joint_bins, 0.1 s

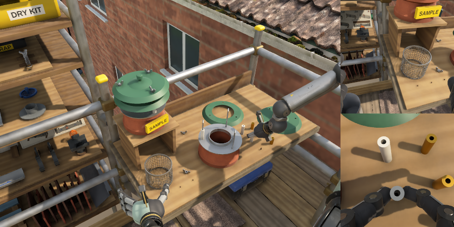R joints 95 46 -125 110 -55 -44 -101, 586 -313 67, 55 -25 -80, -35 -93 5, 11, tips 0 -15 144, 23 95 136, 0 13 146, -23 95 136. L joints -1 47 37 116 -72 -5 155, 560 402 304, 81 -43 -40, -47 -88 0, 126, tips 0 76 145, 23 -74 147, 0 -74 147, -23 -74 147. Torso joints 738. Base. Camera 107 667 1052, 59 -51 -63, -68 -74 -4

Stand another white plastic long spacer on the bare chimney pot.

128 128 128 128 128 128 128 0 128 128 128 128 127 129 128 128 128 128 127 129 128 128 128 128 128 128 128 255 128 128 128 128 128 128 128 128 128 128 128 128 128 128 128 128
